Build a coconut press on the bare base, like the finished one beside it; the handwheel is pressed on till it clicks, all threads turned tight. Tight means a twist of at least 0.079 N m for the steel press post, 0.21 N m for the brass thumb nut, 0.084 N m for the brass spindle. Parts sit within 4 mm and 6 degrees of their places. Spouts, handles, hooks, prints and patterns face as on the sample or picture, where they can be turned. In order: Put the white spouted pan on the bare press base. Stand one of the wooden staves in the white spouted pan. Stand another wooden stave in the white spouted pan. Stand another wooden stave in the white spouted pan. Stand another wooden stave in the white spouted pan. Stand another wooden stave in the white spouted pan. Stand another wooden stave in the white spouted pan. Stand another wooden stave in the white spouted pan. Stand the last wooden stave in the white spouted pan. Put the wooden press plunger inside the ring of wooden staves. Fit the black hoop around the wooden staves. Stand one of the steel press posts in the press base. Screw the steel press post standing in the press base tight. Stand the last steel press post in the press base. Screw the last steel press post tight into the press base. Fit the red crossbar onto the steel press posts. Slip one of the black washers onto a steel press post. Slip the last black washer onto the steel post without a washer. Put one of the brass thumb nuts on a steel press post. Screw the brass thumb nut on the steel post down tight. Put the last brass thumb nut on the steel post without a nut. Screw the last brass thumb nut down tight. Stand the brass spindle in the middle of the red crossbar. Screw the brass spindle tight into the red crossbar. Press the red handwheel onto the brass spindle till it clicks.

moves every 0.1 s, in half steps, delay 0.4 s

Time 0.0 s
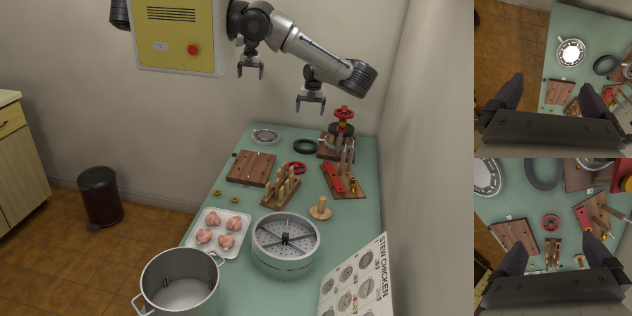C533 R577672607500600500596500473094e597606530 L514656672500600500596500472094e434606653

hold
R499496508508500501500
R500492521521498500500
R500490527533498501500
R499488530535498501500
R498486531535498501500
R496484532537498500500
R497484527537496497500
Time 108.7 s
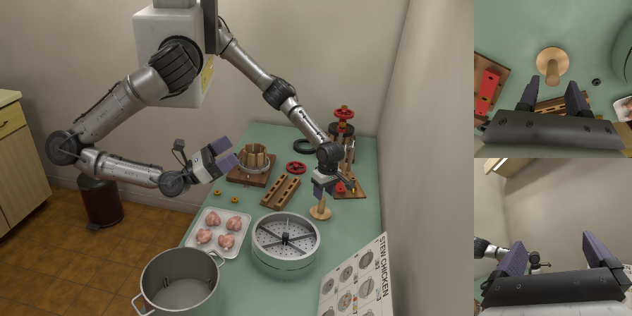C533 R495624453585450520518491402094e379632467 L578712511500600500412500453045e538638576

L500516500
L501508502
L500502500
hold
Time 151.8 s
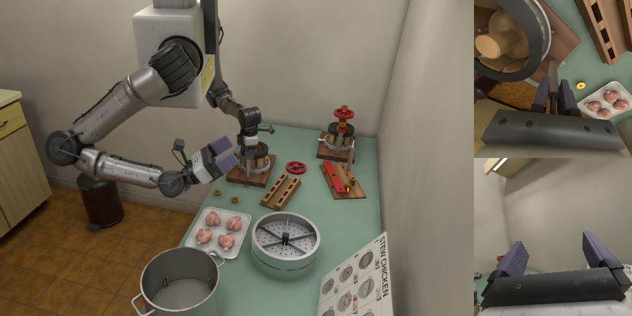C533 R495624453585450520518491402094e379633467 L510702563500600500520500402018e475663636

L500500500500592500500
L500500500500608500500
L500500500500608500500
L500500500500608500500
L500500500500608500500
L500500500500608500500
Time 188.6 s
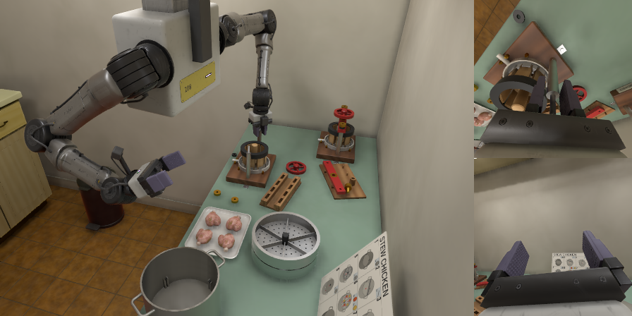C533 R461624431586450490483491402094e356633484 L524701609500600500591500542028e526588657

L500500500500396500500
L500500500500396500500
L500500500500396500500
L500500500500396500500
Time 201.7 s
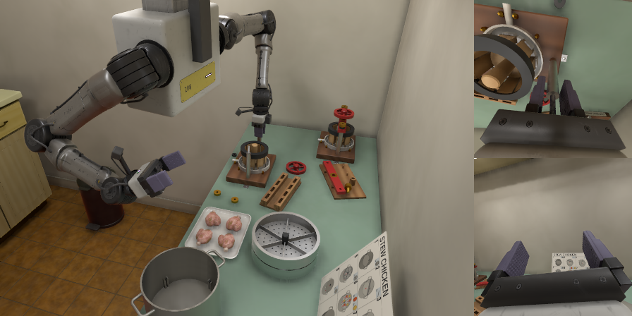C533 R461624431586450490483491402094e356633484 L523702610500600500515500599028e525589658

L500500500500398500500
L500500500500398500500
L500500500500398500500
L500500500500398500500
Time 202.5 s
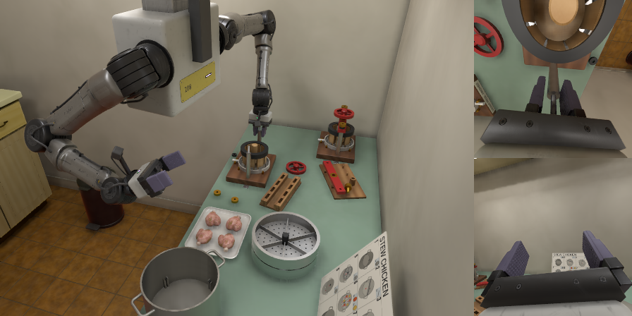C533 R461624431586450490483491402094e356633484 L524702610500600500402500518028e525589658

L500500500500398500500
L499500498500398500500
L499500498500398500500
L500500500500404500473
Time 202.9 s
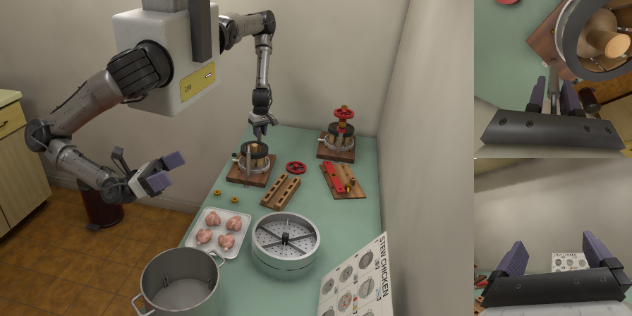C533 R461624431586450490483491402094e356633484 L524702610500600500417500444028e525589658

L501500502500436500500
L500500500499472498500
hold
hold
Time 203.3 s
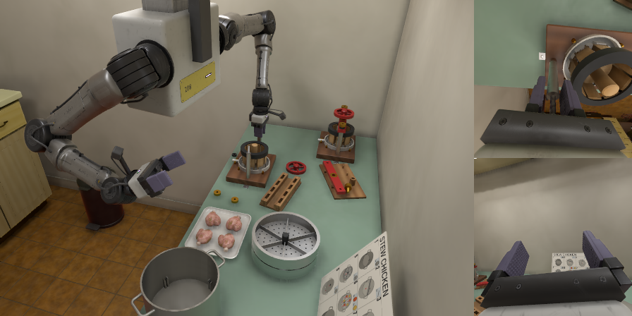C533 R461624431586450490483491402094e356633484 L523702609500600500480500402028e525589658

hold
hold
hold
hold
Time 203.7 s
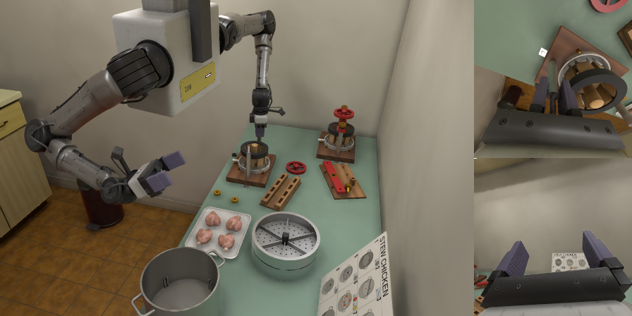C533 R461624431586450490483491402094e356633484 L523702609500600500501500400018e525589658

L500500500501542502500
L500500500501586502500
L500500500500602500500
L500500500500602500500
L500500500501602502500
L501500502501602502500
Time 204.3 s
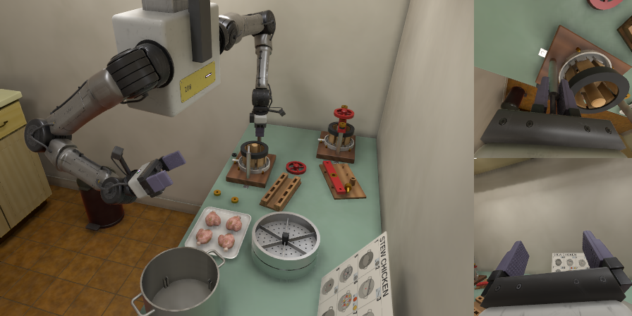C533 R461624431586450490483491402094e356633484 L523702609500600500479500402018e525589658

L501502502500602500500
L501502502500602500500
L501502502502602499500
L501502502502602499500
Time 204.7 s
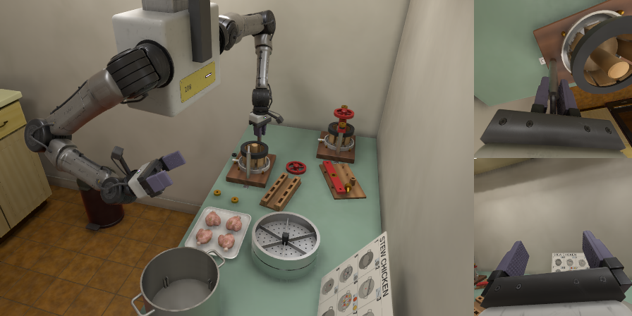C533 R461624431586450490483491402094e356633484 L523702609500600500416500445018e525589658

L501502502500602500500
L501502502500602500500
L501502502502602499500
L501502502502602499500
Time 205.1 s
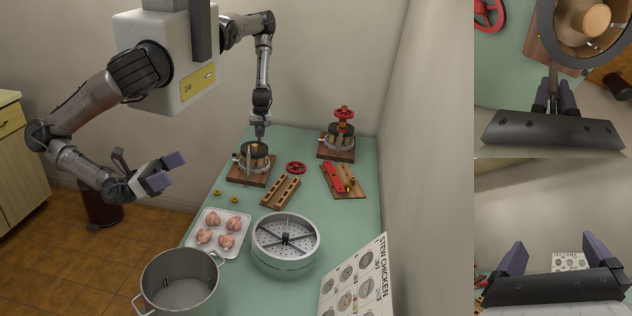C533 R461624431586450490483491402094e356633484 L523702609500600500402500519018e525589658

L501502502500602500500
L501502502500602500500
L501502502500602500500
L503502500500602500500
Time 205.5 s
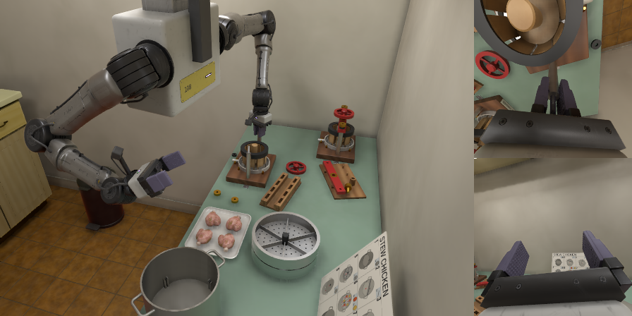C533 R461624431586450490483491402094e356633484 L523702609500600500443500582018e525589658

L503502500500602500500
L503502500500602500500
L503502500500602500500
L501502502500596500510
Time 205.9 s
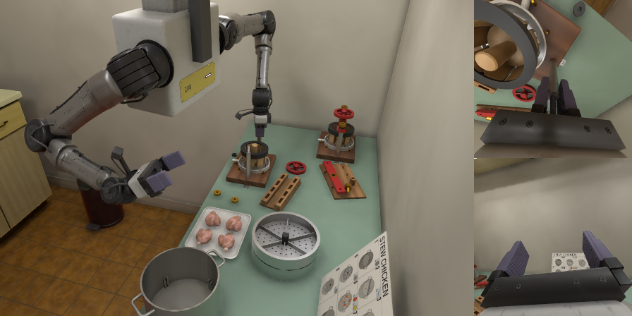C533 R461624431586450490483491402094e356633484 L523702610500600500517500599018e525589658

L502502499500564500500
L502502499500528500500
L500500500
hold
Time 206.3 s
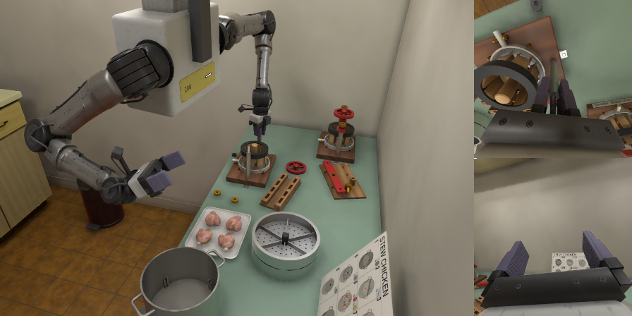C533 R461624431586451490483491402094e356633484 L523702610500600500581500559018e525589658

L500500500500500500500
hold
L500500500
hold
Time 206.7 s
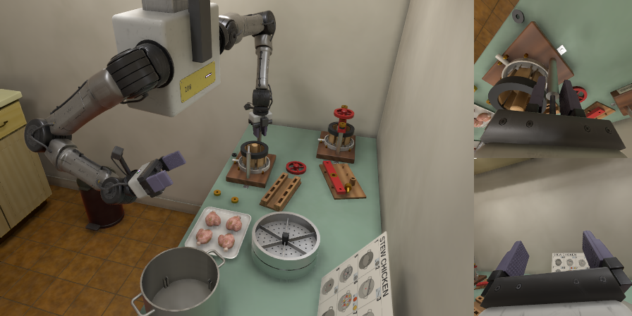C533 R461624431586450490483491402094e356633484 L524702610500600500591500541028e525589658

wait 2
L500500500500456500500
L500500500500414500500
L500500500500398500500
L500500500500398500500
L500500500500398500500
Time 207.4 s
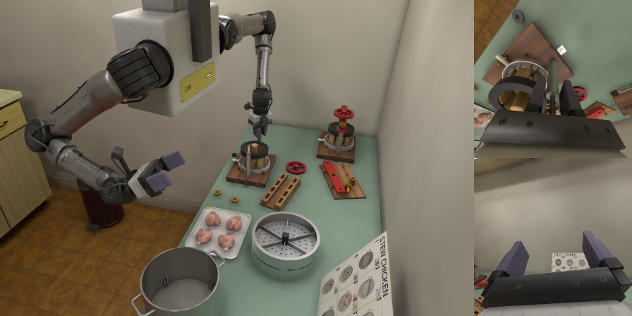C533 R461624431586450490483491402094e356633484 L524702609500600500585500552028e525589658

L500500500500398500500
L500500500500398500500
L500500500500398500500
L500500500500398500500
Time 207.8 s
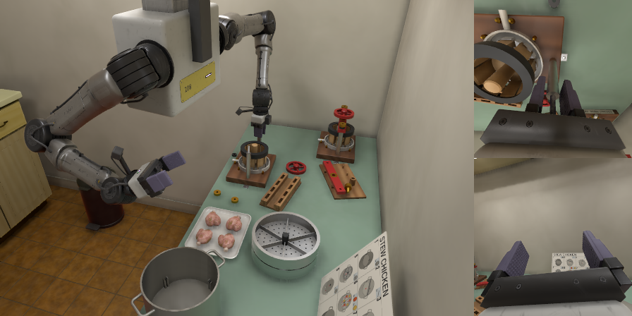C533 R461624431586450490483491402094e356633484 L523702610500600500525500597028e525589658

L500500500500398500500
L500500500500398500500
L500500500500398500500
L500500500500398500500
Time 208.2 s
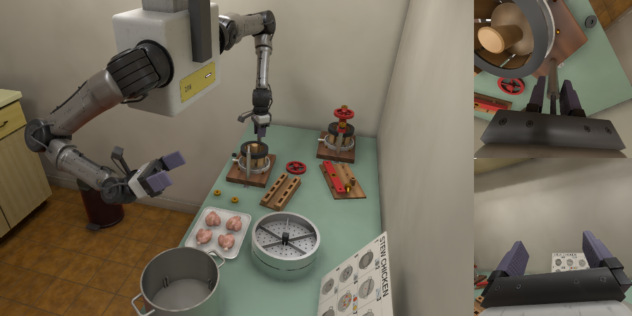C533 R461624431586450490483491402094e356633484 L523702610500600500450500587028e525589658

L500500500500398500500
L500500500500398500500
L500500500500398500500
L500500500500398500500
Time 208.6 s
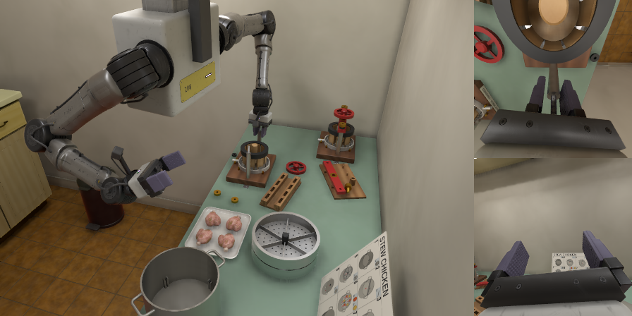C533 R461624431586450490483491402094e356633484 L524702610500600500404500527028e525589658

L500500500500398500500
L500500500500398500500
L500500500500398500500
L500500500500398500500
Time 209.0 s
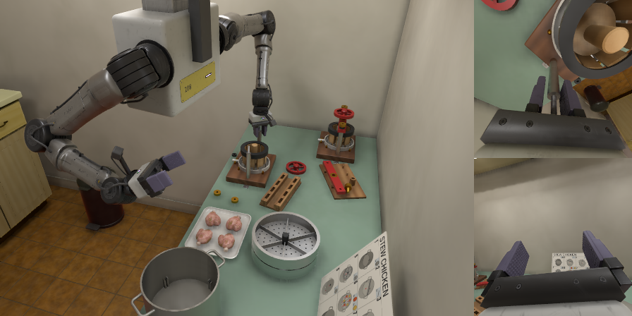C533 R461624431586450490483491402094e356633484 L524702610500600500413500452028e525589658

L500500500500404500473
L500500500500436500500
L500500500500472500500
hold
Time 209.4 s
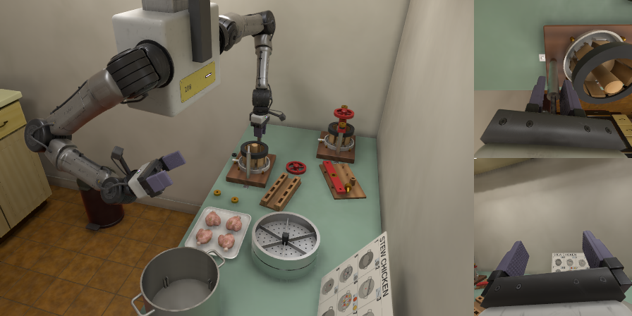C533 R461624431586450490483491402094e356633484 L524702610500600500471500404028e524590658

hold
hold
hold
L498500501500544500500
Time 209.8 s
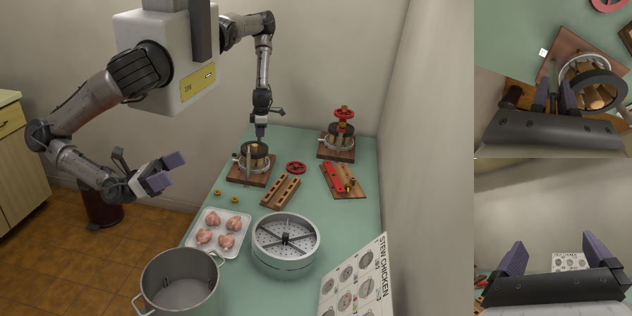C533 R461624431586450490483491402094e356633484 L524702610500600500501500400019e524590658

L498500501500586500500
L498500501500600500500
L498500501500602500500
L498500501500602500500
L498500501500602500500
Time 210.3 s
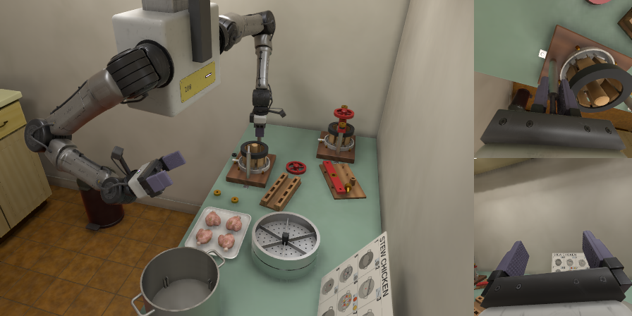C533 R461624431586450490483491402094e356633484 L524702609500600500470500405019e524590658

L500500503500602500500
L500500503501602502500
L500500503501602502500
L500502503500602500500
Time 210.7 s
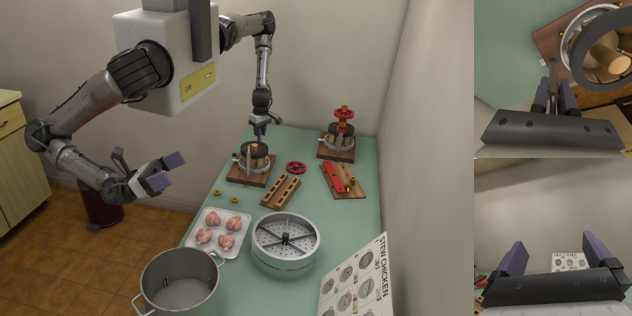C533 R461624431586450490483491402094e356633484 L523702609500600500412500453019e524590658

L501502502500602500500
L503502503500604500500
L503502503500604500500
L503502503500602500500
